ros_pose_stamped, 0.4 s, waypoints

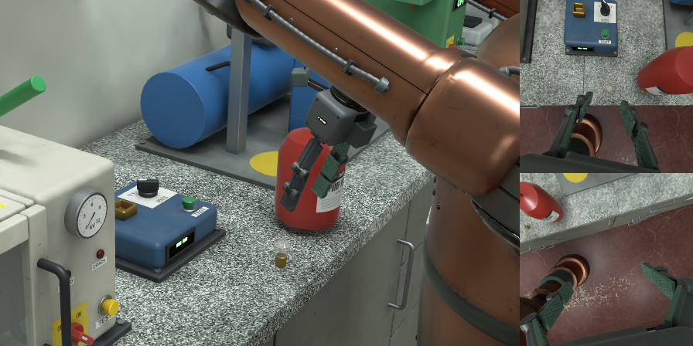R 265 -626 358, 0 0 -100, 0 -100 0, 138. L 465 -223 160, 34 -8 -94, -24 -97 0, 62. Camera -39 875 727, 43 -80 -41, -87 -50 6
right_pose: {position: {x: 0.2654, y: -0.6262, z: 0.3577}, orientation: {x: 1.000, y: 0.000, z: 0.000, w: 0.000}}
right_gripper: {position: 0.1380}
left_pose: {position: {x: 0.4652, y: -0.2226, z: 0.1599}, orientation: {x: 0.977, y: -0.119, z: 0.175, w: 0.020}}
left_gripper: {position: 0.0619}

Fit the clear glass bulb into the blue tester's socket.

right_pose: {position: {x: 0.2651, y: -0.6256, z: 0.3584}, orientation: {x: 1.000, y: 0.000, z: 0.000, w: 0.000}}
left_pose: {position: {x: 0.4811, y: -0.2397, z: 0.1092}, orientation: {x: 0.974, y: -0.128, z: 0.187, w: 0.023}}
